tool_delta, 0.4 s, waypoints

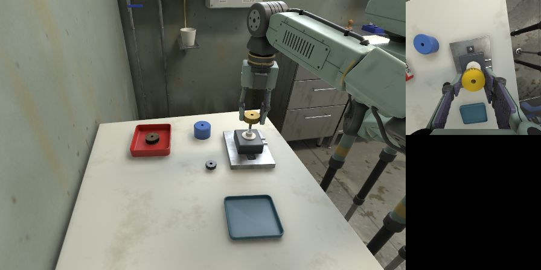R 143 343 559, 0 100 0, 99 0 -12, 44. Base. Camera 1340, 1 60 80, 100 -1 0

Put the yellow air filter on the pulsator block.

R501500504500500499497 B499500500
